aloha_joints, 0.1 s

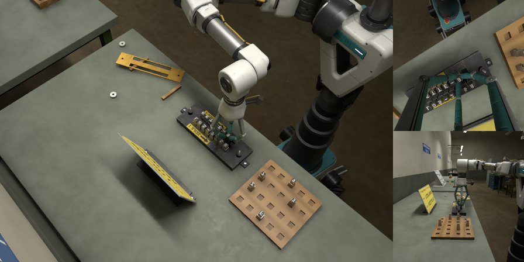R joints 101 39 -93 132 95 -88 52, 445 -66 52, 0 0 -100, 77 64 0, 11, tips 0 -10 199, 10 7 199, -12 7 200. Torso joints 310. Base. Camera 878 383 1090, -29 -43 -85, -83 56 0
[1.757, 0.687, -1.615, 2.297, 1.661, -1.536, 0.910, 0.07, 0.000, -0.010, 0.199, 0.010, 0.007, 0.199, -0.012, 0.007, 0.200, 0.310, 0.000, 0.000, 0.000]

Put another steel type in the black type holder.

[1.757, 0.687, -1.615, 2.297, 1.660, -1.536, 0.910, 0.00, 0.000, -0.005, 0.198, 0.002, 0.003, 0.196, -0.002, 0.002, 0.196, 0.310, 0.000, 0.000, 0.000]
